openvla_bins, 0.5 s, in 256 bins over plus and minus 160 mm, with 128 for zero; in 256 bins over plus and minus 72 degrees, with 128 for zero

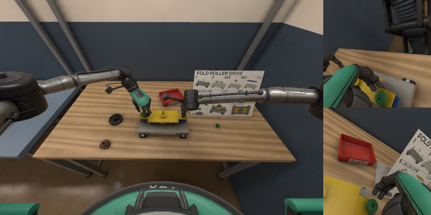R 123 28 594, 1 67 74, 30 -71 64, 36, tips 15 22 124, 24 73 125, 6 72 125, -10 40 63, -22 40 55. L -107 29 597, -1 66 75, -78 -48 41, 37, tips 15 -21 124, 24 -72 125, 6 -73 125, -10 -41 63, -22 -40 55. Base. Head 0 47. Camera 605, 0 -66 -75

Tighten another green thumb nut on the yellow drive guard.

128 129 128 127 68 60 96 128 128 128 128 128 128 129 128 128 128 128 129 128 128 131 128 128 128 129 68 61 94 128 128 128 128 128 128 128 129 128 128 129 129 128 128 129 128 128 128 128 128
